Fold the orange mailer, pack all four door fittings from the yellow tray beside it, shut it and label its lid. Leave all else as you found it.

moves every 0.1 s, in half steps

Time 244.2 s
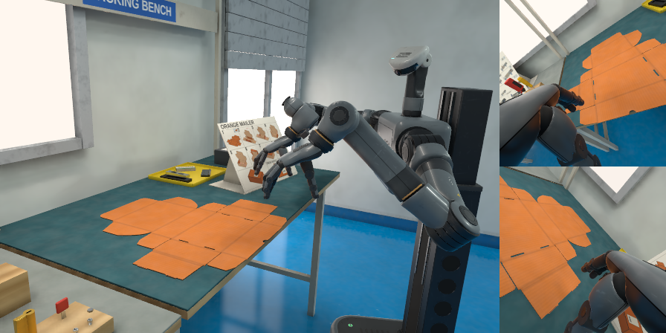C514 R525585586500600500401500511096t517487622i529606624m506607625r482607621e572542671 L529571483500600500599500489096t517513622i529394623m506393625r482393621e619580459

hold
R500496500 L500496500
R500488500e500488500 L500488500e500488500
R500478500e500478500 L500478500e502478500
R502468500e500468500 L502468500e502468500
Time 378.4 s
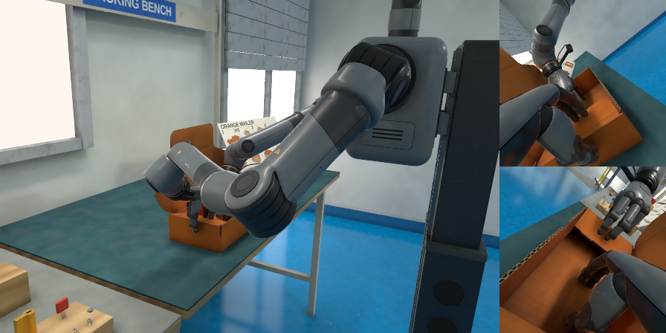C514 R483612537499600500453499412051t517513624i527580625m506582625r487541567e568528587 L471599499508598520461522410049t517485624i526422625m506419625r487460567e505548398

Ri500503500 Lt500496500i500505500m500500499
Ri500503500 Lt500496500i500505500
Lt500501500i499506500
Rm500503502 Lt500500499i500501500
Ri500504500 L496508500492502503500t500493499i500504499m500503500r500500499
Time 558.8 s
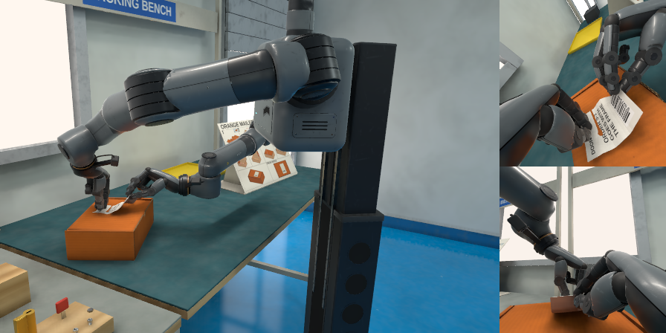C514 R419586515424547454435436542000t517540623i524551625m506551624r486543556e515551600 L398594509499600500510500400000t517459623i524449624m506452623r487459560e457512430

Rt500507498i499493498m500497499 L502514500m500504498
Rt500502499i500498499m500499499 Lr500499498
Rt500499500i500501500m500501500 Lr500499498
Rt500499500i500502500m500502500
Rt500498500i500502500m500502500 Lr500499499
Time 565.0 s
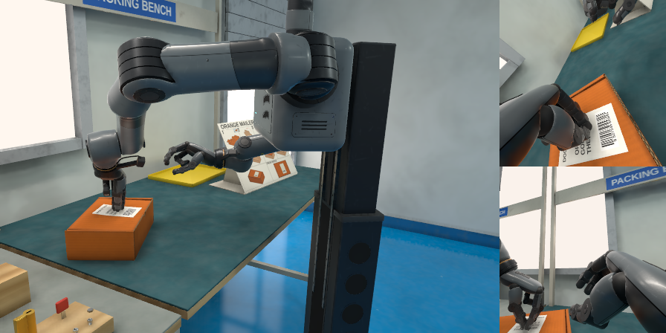C514 R443572543424547455435436542027t517525624i525568625m506568625r487541567e576534572 L411594509499600501522501402000t516457623i524449624m506451623r486457557e457499422

L538514497
L540512495e498476502
L536512495498500498500
L524512496
hold
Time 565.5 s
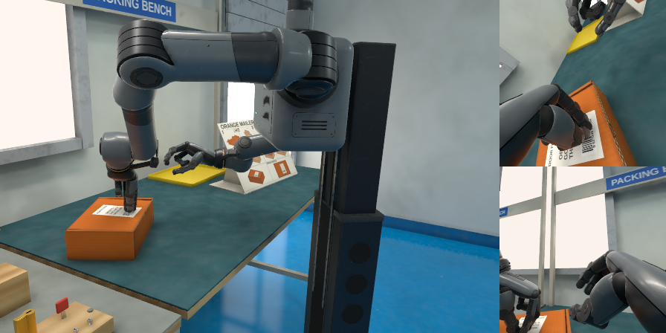C514 R444571543424547455435436542027t517525624i525568625m506568625r487541567e576534572 L419594509499600500522501402000t516457623i524449624m506451623r486457557e457494421

hold
hold
Rt500495500i501506500m500506500 L505470492t502494497i500503498m500500499
Rt500489500i501511500m500511500 L505434482498498498500t501509500i501490501m500488501r500502504
Rt500486500i501514500m500514500 L497430454500492500500t501523502i502475501m500471502r500503507e519442455
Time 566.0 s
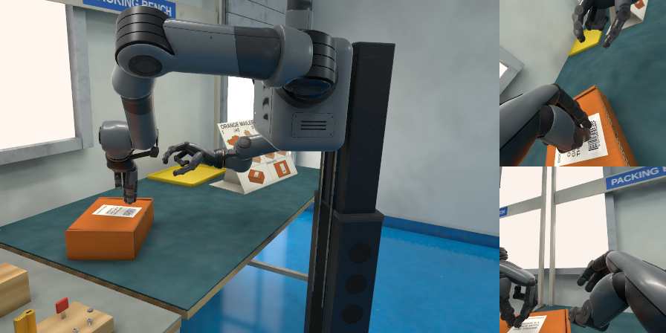C514 R443572543424547455435436542042t517518624i526576625m506576625r487541567e577534572 L420585506500600500523500403002t517461622i524443625m506444624r487459559e458489418

L496454422500488500500t500529502i503471501m500468502r500501505
L495468408500486500500t500524500i502480499m500479500r500500506
L493474404500486498500i501490499m500491499r500500504
L493476406500486498500e540472441
L495476406500486500500i500499500e546474441
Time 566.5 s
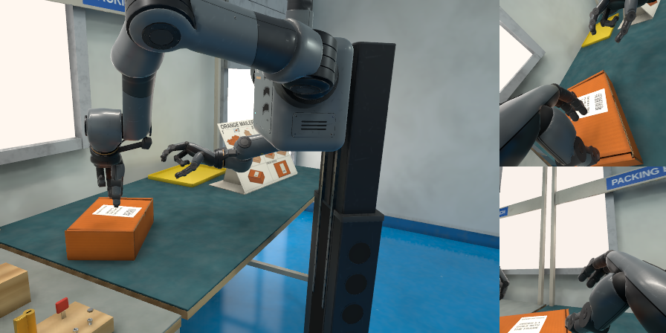C514 R443572543424547454435436542057t517510624i527583625m506583625r487541567e576534572 L418577481500600501536501407057t517489623i527416625m506416625r487460566e468479400

L495476408500486500500e550480440
L495476406498486498500e552484444
L493476406498486498500e552492448
L494478412500488498500e553496452
L496486448
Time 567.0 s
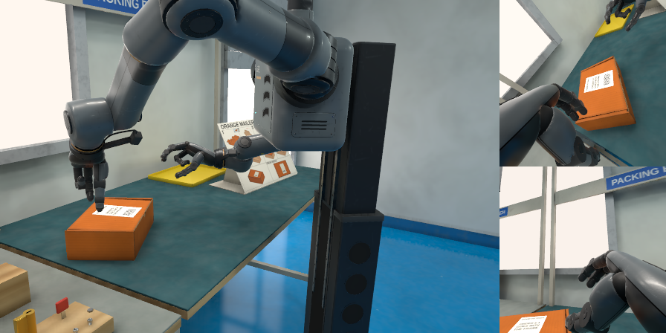C514 R443571543424547455435436542057t517510624i527583625m506583625r487541567e576534572 L417570456500600501547501412057t517490623i527417625m506416625r487460566e483475385

L499496484498498500500
hold
hold
hold
hold
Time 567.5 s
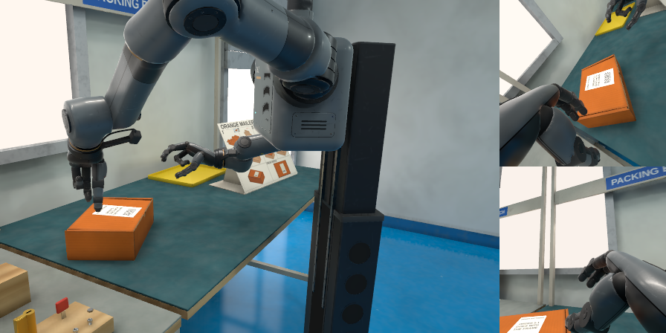C514 R443572543424547455435436542057t517510624i527583625m506583625r487541567e576534572 L417570456500600500548500412057t517490623i527417625m506416625r487460566e484475384

R502500498 L502500498
R504500498 L502500498
hold
hold
hold
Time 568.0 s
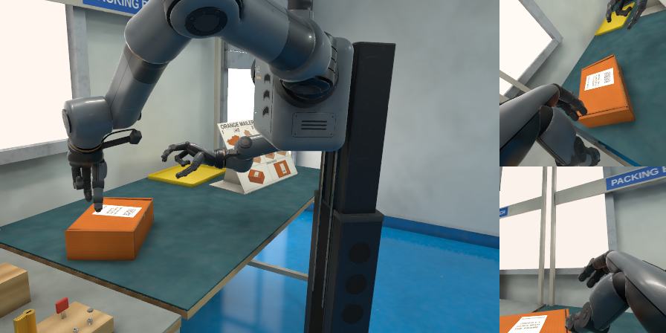C514 R444572543424547455435436542057t517510624i527583625m506583625r487541567e577534572 L417570455500600500548500412057t517490623i527417625m506416625r487460566e484475384

hold
hold
hold
hold
hold
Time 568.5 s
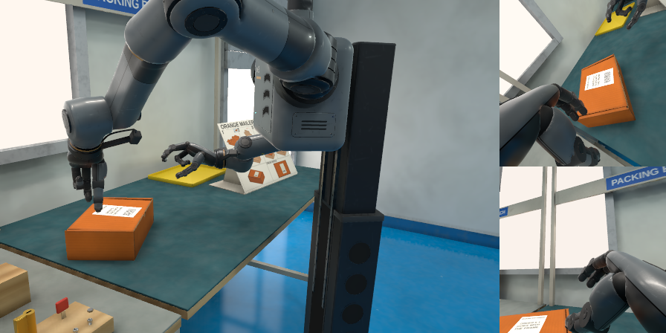C514 R444572543424547455435436542057t517510624i527583625m506583625r487541567e577534572 L417570455500600500548500412057t517490623i527417625m506416625r487460566e484475384

done
